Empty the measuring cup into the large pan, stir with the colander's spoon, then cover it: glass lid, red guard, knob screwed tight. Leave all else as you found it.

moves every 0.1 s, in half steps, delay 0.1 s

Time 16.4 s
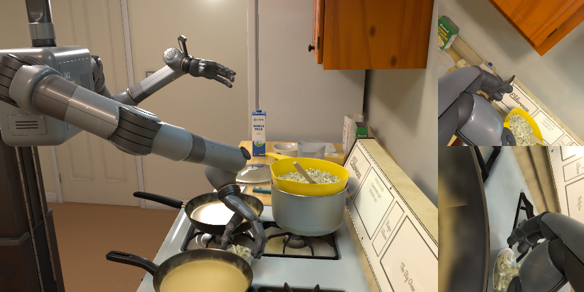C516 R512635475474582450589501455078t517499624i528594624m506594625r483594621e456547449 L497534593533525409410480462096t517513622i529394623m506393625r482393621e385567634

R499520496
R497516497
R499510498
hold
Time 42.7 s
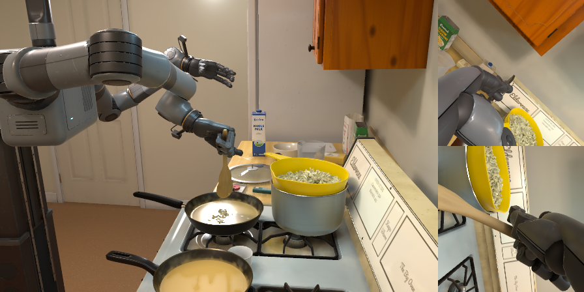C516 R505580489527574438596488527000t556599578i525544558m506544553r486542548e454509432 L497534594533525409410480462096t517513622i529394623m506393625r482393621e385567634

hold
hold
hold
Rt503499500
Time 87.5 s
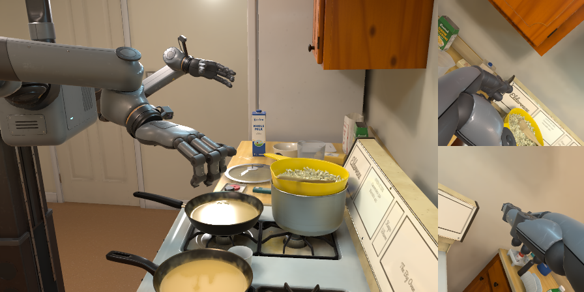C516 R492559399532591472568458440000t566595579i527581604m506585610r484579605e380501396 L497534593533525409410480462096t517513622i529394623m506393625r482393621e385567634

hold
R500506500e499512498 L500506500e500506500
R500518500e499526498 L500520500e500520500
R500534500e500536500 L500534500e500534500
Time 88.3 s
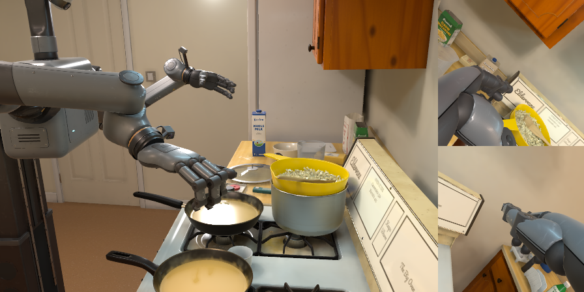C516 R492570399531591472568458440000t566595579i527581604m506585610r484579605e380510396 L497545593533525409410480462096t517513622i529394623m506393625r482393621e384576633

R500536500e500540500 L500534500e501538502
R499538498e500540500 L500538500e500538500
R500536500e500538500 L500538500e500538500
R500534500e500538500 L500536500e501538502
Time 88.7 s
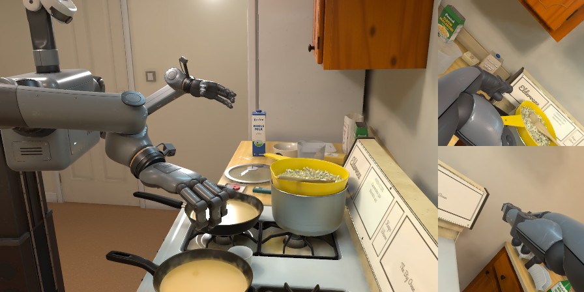C516 R492579399531591472568458440000t566595579i527581604m506585610r484579605e380519396 L497554593533525409410480462096t517513622i529394623m506393625r482393621e384585633

R500530500e497542500 L500528500e504534505
R500516500e496532501 L498514501e504522505
hold
hold
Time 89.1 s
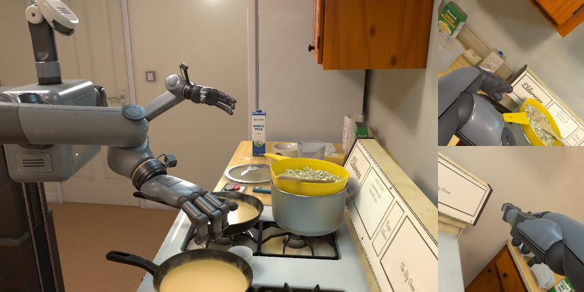C516 R492584399532591472568458440000t566595579i527581604m506585610r484579605e379527396 L497559594533525409410480462096t517513622i529394623m506393625r482393621e385592634

hold
hold
L502502499
hold
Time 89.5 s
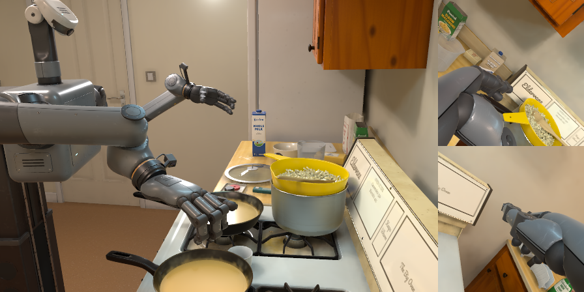C516 R492584399531591472568458440000t566595579i527581604m506585610r484579605e379527396 L497559594533525409410480462096t517513622i529394623m506393625r482393621e385592634

hold
hold
hold
Lr501511502
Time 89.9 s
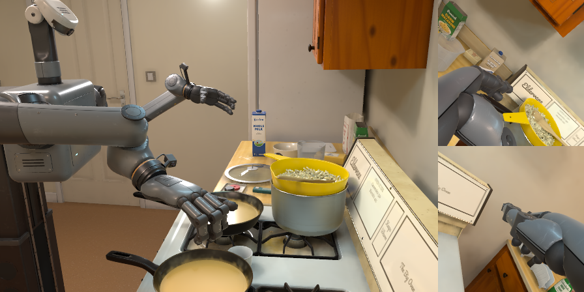C516 R492584399531591472568458440000t566595579i527581604m506585610r484579605e379527396 L497559593533525409410480462096t517513622i529394623m506393625r482393621e385592634

Lr504542495
Lr505563468
Lr504552450
Lr501525456
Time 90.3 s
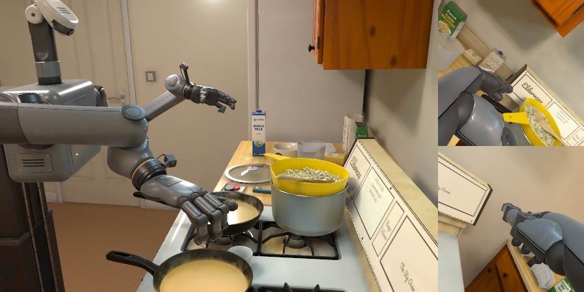C516 R492584399531591472568458440000t566595579i527581604m506585610r484579605e379527396 L497559593533525409410480462096t517513622i529394623m506393625r487448604e385592634

hold
Lr500501493
Lr500499495
hold
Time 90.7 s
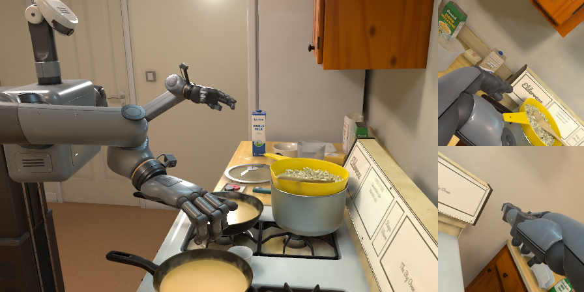C516 R492584399531591472568458440000t566595579i527581604m506585610r484579605e379527396 L497559593533525409410480462096t517513622i529394623m506393625r487461570e385592634

hold
hold
hold
hold
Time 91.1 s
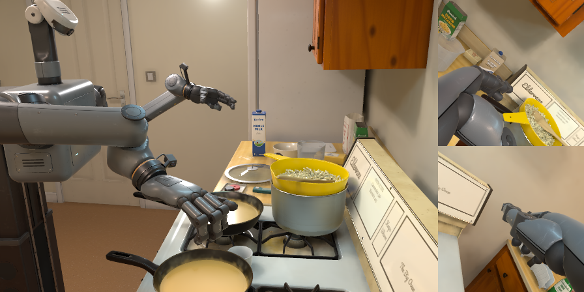C516 R492584399532591472568458440000t566595579i527581604m506585610r484579605e379527396 L497559593533525409410480462096t517513622i529394623m506393625r487460567e385592634

hold
hold
hold
hold
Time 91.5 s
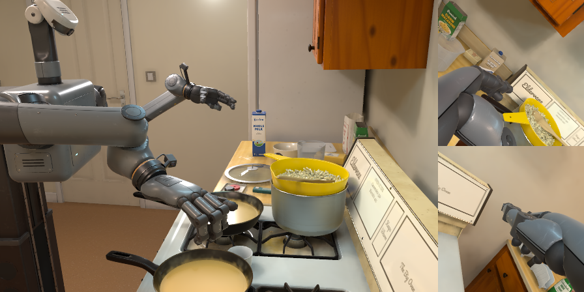C516 R492584399532591472568458440000t566595579i527581604m506585610r484579605e379527396 L497559593533525409410480462096t517513622i529394623m506393625r487460567e385592634

hold
L500494497494500500500
L502484490487500501500e503500500
L504472483477500501500e505496503
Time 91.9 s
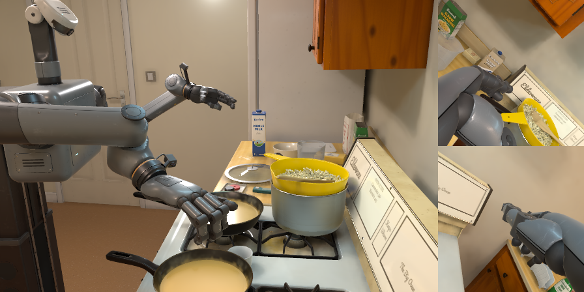C516 R492584399532591472568458440000t566595579i527581604m506585610r484579605e379527396 L497558593533522408410479462096t517513622i529394623m506393625r487460567e385593634

L504460478467500502500e508496503
L505450475457502503500e511498504
L506440474446502505500e513498502
L507430475437504510500e515498503
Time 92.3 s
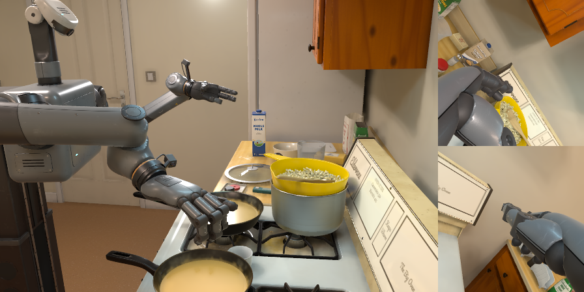C516 R492584399531591472568458440000t566595579i527581604m506585610r484579605e379527396 L498547588532496405410467471096t517513622i529394623m506393625r487460567e387592635

L507426478428506515500e518496503
L508424485418508518500e518496503
L510424494410510525500e518496503
L515430503404514533500e524494503
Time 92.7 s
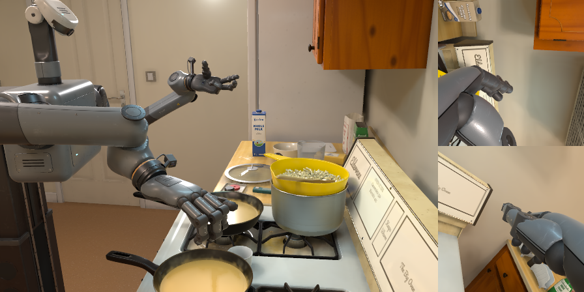C516 R492584399531591472568458440000t566595579i527581604m506585610r484579605e379527396 L500529584532448421415447501096t517513622i529394623m506393625r487460567e391590635

L522440510398518538500e524492503
L530452516393522542500e524492503
L540472521390524550500
L547494523388526557500
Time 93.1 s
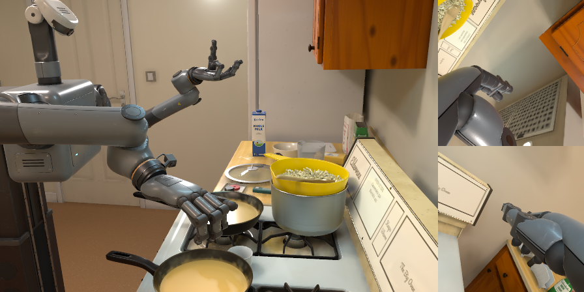C516 R492584399532591472568458440000t566595579i527581604m506585610r484579605e379527396 L506515588547417471438446557096t517513622i529394623m506393625r487460567e396589636

L552512521387526559500
L557534514386526561500
L558558506386524567500
L554576495389520570500e524480506
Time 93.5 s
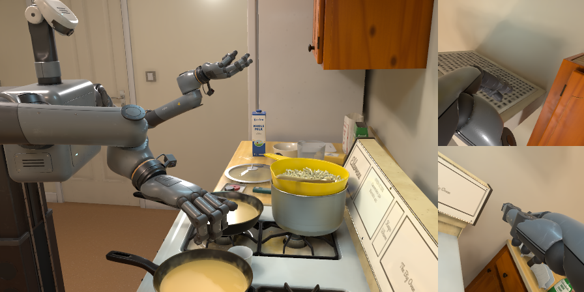C516 R492584399532591472568458440000t566595579i527581604m506585610r484579605e379527396 L520521594582447522470494595096t517513622i529394623m506393625r487460567e402587637

L547590483393516572500e522478507
L536600477397512571500e518482506
L526606469401506572500e518482506
L514608464408498571500e520482504
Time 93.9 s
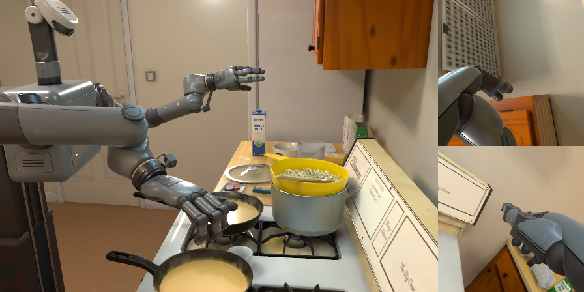C516 R492584399532591472568458440000t566595579i527581604m506585610r484579605e379527396 L530545590594522527466552578096t517513622i529394623m506393625r487460567e407583637

L501610462417492569500e517482504
L492612467427486569500e512482505
L483618480439478567500e507486505
L473638505453468565500e497486508
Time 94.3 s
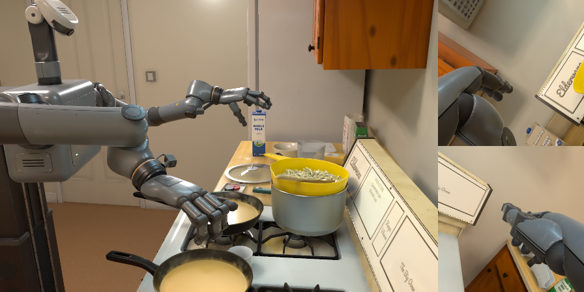C516 R492584399532591472568458440000t566595579i527581604m506585610r484579605e379527396 L529572582565576503429560537096t517513622i529394623m506393625r487460567e410580638

L464656534467460563500e485486510
L452660558480456560500e478488511
L443648565489456552500e477490510
L442624561497460542500e479492510
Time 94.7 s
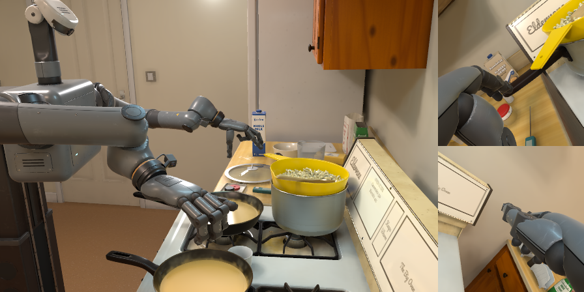C516 R492584399532591472568458440000t566595579i527581604m506585610r484579605e379527396 L518607590524597497403524499096t517513622i529394623m506393625r487460567e407577640

L448594550499468533500e485492507
L459566538501476523500e488494505
L473540524502486514500e494496502
L488518510501494507500
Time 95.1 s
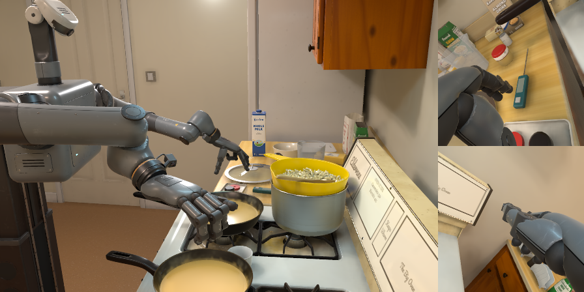C516 R492584399532591472568458440000t566595579i527581604m506585610r484579605e379527396 L506626601502600500403502477096t517513622i529394623m506393625r487460567e403576642

hold
hold
hold
hold
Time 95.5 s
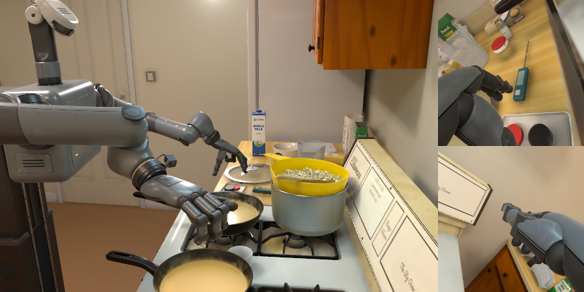C516 R492584399531591472568458440000t566595579i527581604m506585610r484579605e379527396 L506627602500600500403500475096t517513622i529394623m506393625r487460567e403576642

hold
hold
hold
hold
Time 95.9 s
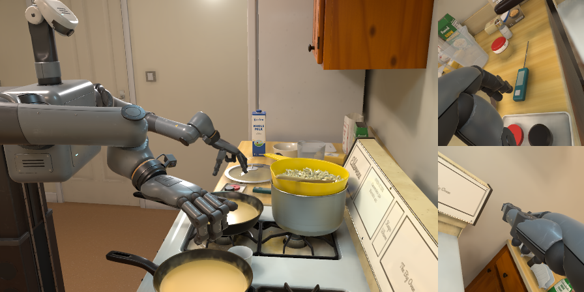C516 R492584399532591472568458440000t566595579i527581604m506585610r484579605e379527396 L506627601500600500403500476096t517513622i529394623m506393625r487460567e403576642

hold
hold
hold
hold
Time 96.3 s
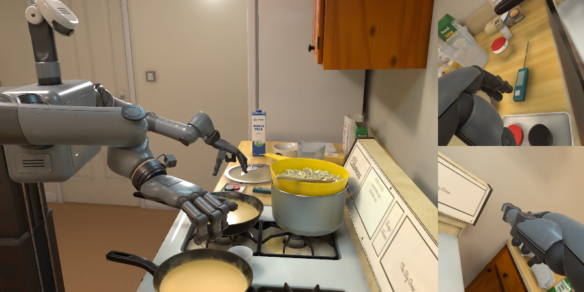C516 R492584399532591472568458440000t566595579i527581604m506585610r484579605e379527396 L506627601500600500403500476096t517513622i529394623m506393625r487460567e403576642

hold
hold
hold
hold
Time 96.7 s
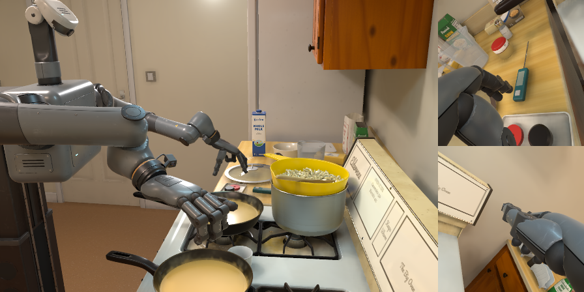C516 R492584399531591472568458440000t566595579i527581604m506585610r484579605e379527396 L506627601500600500403500476096t517513622i529394623m506393625r487460567e403576642

hold
hold
hold
L499504498t500495502i499505501m500506500
